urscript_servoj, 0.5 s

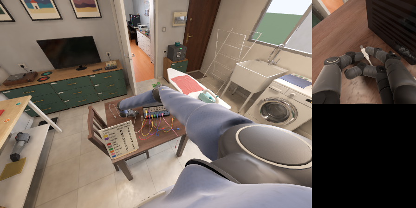R joints 68 18 -109 56 -57 -50 -75, 979 -306 787, 46 -55 -70, -86 -47 -20, 0, tips 0 -12 168, 15 12 176, -15 -25 119. Torso joints 917. Base. Camera 129 -50 1737, 61 -39 -69, -54 -84 0
servoj([1.1811, 0.3200, -1.8997, 0.9746, -0.9883, -0.8700, -1.3004])
rq_move(255)
set_thumb([0.000, -0.012, 0.168])
set_index([0.015, 0.012, 0.176])
set_middle([-0.015, -0.025, 0.119])
set_torso([0.917])
set_base([0.000, 0.000, 0.0000])

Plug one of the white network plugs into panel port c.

servoj([1.1850, 0.3283, -1.8993, 0.9914, -0.9898, -0.8730, -1.2965])
rq_move(254)
set_thumb([0.000, 0.000, 0.161])
set_index([0.015, -0.003, 0.170])
set_base([0.000, 0.000, -0.0002])
